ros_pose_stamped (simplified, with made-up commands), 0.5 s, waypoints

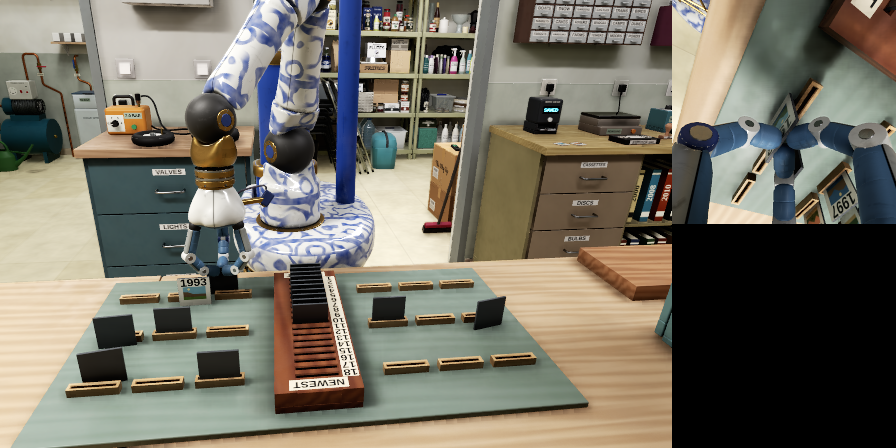R 374 -132 51, 7 0 -100, 100 -3 7, 6, tips 0 -11 133, 9 6 133, -9 6 133. Base. Camera 1072 -52 414, -92 15 -37, 15 99 2
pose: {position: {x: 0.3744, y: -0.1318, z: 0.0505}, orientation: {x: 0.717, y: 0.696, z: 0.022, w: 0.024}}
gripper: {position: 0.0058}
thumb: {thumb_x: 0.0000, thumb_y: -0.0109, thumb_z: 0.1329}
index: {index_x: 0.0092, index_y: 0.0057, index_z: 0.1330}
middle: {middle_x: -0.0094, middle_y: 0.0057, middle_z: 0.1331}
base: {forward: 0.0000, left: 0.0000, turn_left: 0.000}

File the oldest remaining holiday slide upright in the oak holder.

pose: {position: {x: 0.3781, y: -0.1286, z: 0.0767}, orientation: {x: 0.717, y: 0.696, z: 0.023, w: 0.025}}
gripper: {position: 0.0000}
thumb: {thumb_x: 0.0000, thumb_y: -0.0062, thumb_z: 0.1291}
index: {index_x: 0.0012, index_y: 0.0003, index_z: 0.1280}
middle: {middle_x: -0.0014, middle_y: 0.0010, middle_z: 0.1282}
